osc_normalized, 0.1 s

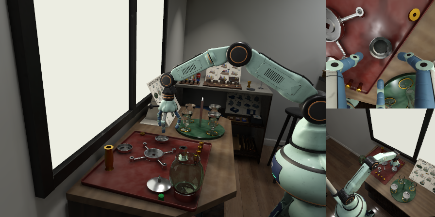R 626 -69 91, -1 0 -100, -5 -100 0, 90, tips 0 -53 146, 45 26 147, -46 26 147. Base. Camera 352 1048 562, 25 -92 -31, -96 -27 4

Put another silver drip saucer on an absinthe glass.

[0.033, 0.017, -0.062, 0.007, -0.004, -0.014, -0.26, 0.000, 0.000, 0.000, 0.000, 0.000, 0.000, 0.000, 0.000, 0.000, 0.000, 0.000, 0.000]
